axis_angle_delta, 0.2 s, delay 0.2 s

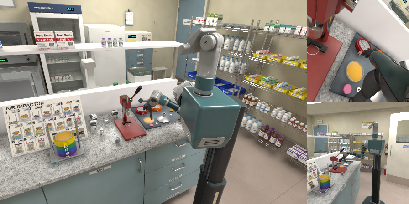R 189 -530 93, -1 3 -100, 19 -98 -3, 96, tips 15 -33 110, 21 126 110, 4 126 111, -12 126 108, -30 122 87. Base. Camera 370 620 789, -17 -88 -45, -99 16 5

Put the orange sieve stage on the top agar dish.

position: -5.9 -11.2 0.3; rotation: -0.04 0.00 1.00 12.6; thumb: 0.0 0.1 0.1; index: 0.0 -0.1 0.0; middle: 0.0 0.0 0.0; ring: 0.0 0.0 0.0; little: 0.0 0.0 0.0
base: 0.0 0.0 0.0
